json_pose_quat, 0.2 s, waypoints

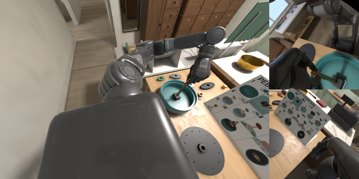R 350 -300 303, -4 13 -99, 94 33 0, 30, tips 15 24 124, 24 69 125, 6 70 125, -10 40 66, -22 40 60. L 389 298 204, 0 0 -100, 52 85 0, 3, tips 15 -33 124, 16 -58 126, 7 -45 63, -10 -42 56, -22 -42 51. Base. Head 75 56. Camera 10 68 605, 14 54 -83, 96 -26 0
{"right": {"position": [0.350, -0.300, 0.303], "rotation": [0.057, -0.576, -0.815, -0.042], "gripper": 0.030, "thumb": [0.015, 0.024, 0.124], "index": [0.024, 0.069, 0.125], "middle": [0.006, 0.070, 0.125], "ring": [-0.010, 0.040, 0.066], "little": [-0.022, 0.040, 0.060]}, "left": {"position": [0.389, 0.298, 0.204], "rotation": [0.001, 0.270, 0.963, -0.002], "gripper": 0.003, "thumb": [0.015, -0.033, 0.124], "index": [0.016, -0.058, 0.126], "middle": [0.007, -0.045, 0.063], "ring": [-0.010, -0.042, 0.056], "little": [-0.022, -0.042, 0.051]}, "base": [0.000, 0.000, 0.000], "head": [1.305, 0.983]}

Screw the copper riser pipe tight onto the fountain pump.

{"right": {"thumb": [0.015, 0.023, 0.124], "ring": [-0.010, 0.040, 0.065], "little": [-0.022, 0.040, 0.059]}, "left": {"rotation": [0.001, 0.445, 0.895, -0.002], "gripper": 0.000, "thumb": [0.016, -0.045, 0.121], "index": [0.018, -0.045, 0.121], "ring": [-0.011, -0.042, 0.056], "little": [-0.021, -0.042, 0.051]}, "base": [0.000, 0.000, -0.001]}
